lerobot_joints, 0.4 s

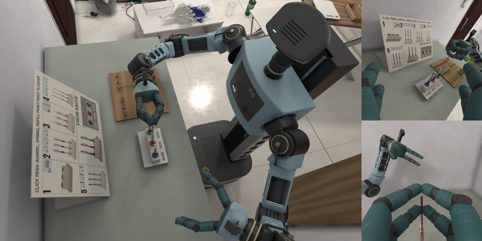R joints 55 30 -44 99 -58 48 -141, 487 58 265, 1 100 -1, 100 -1 0, 0, tips 18 -7 130, 19 6 130, -19 8 131, -19 -8 131. L joints 21 45 37 117 -77 93 -91, 434 321 306, 61 -73 -30, -66 -68 32, 112, tips 19 66 131, 19 -66 131, -19 -66 131, -19 66 131. Torso joints 539. Base. Camera 556 362 875, -23 -41 -88, -96 27 12
{"right_j1.pos": 55.1, "right_j2.pos": 30.3, "right_j3.pos": -44.4, "right_j4.pos": 98.9, "right_j5.pos": -57.7, "right_j6.pos": 47.6, "right_j7.pos": -141.4, "right_grip.pos": 0, "right_thumb_x.pos": 18.4, "right_thumb_y.pos": -6.8, "right_thumb_z.pos": 130.4, "right_index_x.pos": 18.6, "right_index_y.pos": 6.3, "right_index_z.pos": 130.4, "right_middle_x.pos": -18.6, "right_middle_y.pos": 7.7, "right_middle_z.pos": 130.8, "right_ring_x.pos": -18.6, "right_ring_y.pos": -7.9, "right_ring_z.pos": 130.9, "left_j1.pos": 20.7, "left_j2.pos": 45.1, "left_j3.pos": 37.0, "left_j4.pos": 117.2, "left_j5.pos": -77.4, "left_j6.pos": 93.1, "left_j7.pos": -91.4, "left_grip.pos": 100, "left_thumb_x.pos": 18.6, "left_thumb_y.pos": 66.1, "left_thumb_z.pos": 131.0, "left_index_x.pos": 18.6, "left_index_y.pos": -66.1, "left_index_z.pos": 131.0, "left_middle_x.pos": -18.6, "left_middle_y.pos": -66.1, "left_middle_z.pos": 131.0, "left_ring_x.pos": -18.6, "left_ring_y.pos": 66.1, "left_ring_z.pos": 131.0, "t1.pos": 538.9, "forward.pos": 0.0, "left.pos": 0.0, "turn_left.pos": 0.0}

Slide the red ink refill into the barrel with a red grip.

{"right_j1.pos": 51.8, "right_j2.pos": 30.6, "right_j3.pos": -44.2, "right_j4.pos": 98.9, "right_j5.pos": -57.6, "right_j6.pos": 47.8, "right_j7.pos": -144.8, "right_grip.pos": 0, "right_thumb_x.pos": 18.4, "right_thumb_y.pos": -4.7, "right_thumb_z.pos": 129.6, "right_index_x.pos": 18.6, "right_index_y.pos": 2.9, "right_index_z.pos": 128.8, "right_middle_x.pos": -18.6, "right_middle_y.pos": 3.3, "right_middle_z.pos": 128.8, "right_ring_x.pos": -18.6, "right_ring_y.pos": -4.0, "right_ring_z.pos": 129.3, "left_j1.pos": 20.7, "left_j2.pos": 45.1, "left_j3.pos": 37.0, "left_j4.pos": 117.2, "left_j5.pos": -77.4, "left_j6.pos": 93.1, "left_j7.pos": -91.4, "left_grip.pos": 100, "left_thumb_x.pos": 18.6, "left_thumb_y.pos": 66.1, "left_thumb_z.pos": 131.0, "left_index_x.pos": 18.6, "left_index_y.pos": -66.2, "left_index_z.pos": 131.0, "left_middle_x.pos": -18.6, "left_middle_y.pos": -66.2, "left_middle_z.pos": 131.0, "left_ring_x.pos": -18.6, "left_ring_y.pos": 66.2, "left_ring_z.pos": 131.0, "t1.pos": 538.8, "forward.pos": 0.0, "left.pos": 0.0, "turn_left.pos": 0.0}
